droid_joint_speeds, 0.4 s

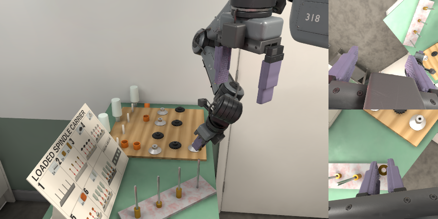R joints 1 49 -65 121 25 -103 -56, 239 -288 175, 6 -49 -87, -99 -14 1, 19. L joints 148 -1 -132 113 -30 39 -156, 392 -3 538, 0 0 -100, 0 -100 0, 94. Torso joints 742. Base. Camera 757 310 738, -47 -74 -47, -84 54 -1

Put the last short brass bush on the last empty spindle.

[0.19, -0.20, -0.07, -0.14, -0.21, -0.03, -0.01, 0.91, 0.00, 0.00, 0.00, 0.00, 0.00, 0.00, 0.00, 0.00, 0.000, 0.000, 0.000, 0.000]
